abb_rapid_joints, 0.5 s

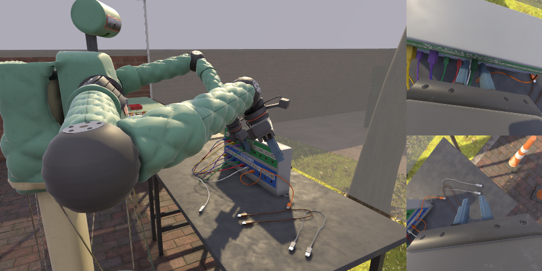R joints 129 91 -124 137 -116 86 -106, 570 -503 315, 44 -23 -87, -47 -88 0, 24. L joints 105 23 -120 118 -121 70 -68, 709 -9 160, 49 7 -87, 13 -99 0, 24. Torso joints 716. Base. Camera 151 -1140 590, 28 92 -28, 96 -29 -2
T_ROB_R: MoveAbsJ [129.4,91.4,-124.0,137.2,-115.8,85.5,-105.9], vmax, fine, tool0;
T_ROB_R: g_MoveTo 23.8;
T_ROB_L: MoveAbsJ [104.8,22.7,-120.4,117.8,-120.8,70.4,-67.9], vmax, fine, tool0;
T_ROB_L: g_MoveTo 23.8;
Set_torso [716.1];
Set_base [0.0,0.0,0.0];

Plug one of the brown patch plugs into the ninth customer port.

T_ROB_R: MoveAbsJ [129.4,91.4,-124.1,137.1,-115.8,85.4,-106.0], vmax, fine, tool0;
T_ROB_L: MoveAbsJ [105.9,17.6,-116.4,116.8,-111.3,81.8,-51.1], vmax, fine, tool0;
Set_base [-0.1,0.0,0.0];
